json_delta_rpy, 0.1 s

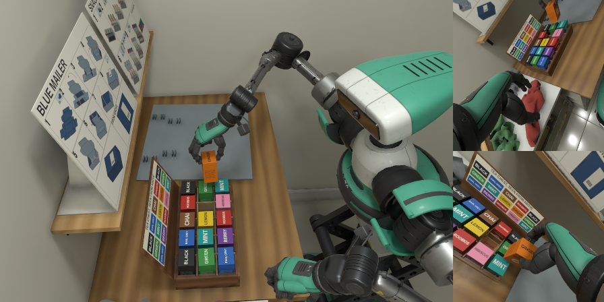R 507 -174 211, 1 0 -100, 100 2 1, 39, tips 15 21 124, 23 75 125, 6 75 125, -10 42 56, -22 42 51. L 376 297 243, 0 0 -100, -77 64 0, 60, tips 15 -9 125, 24 -84 126, 6 -84 125, -10 -40 66, -21 -39 59. Base. Camera 571 683 1026, -10 -73 -68, -99 14 -1

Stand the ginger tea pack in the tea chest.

{"right": {"position": {"x": 5.3, "y": 19.2, "z": -3.7}, "rotation": {"roll": 0.2, "pitch": 0.3, "yaw": -1.1}, "grip": 0.25}}
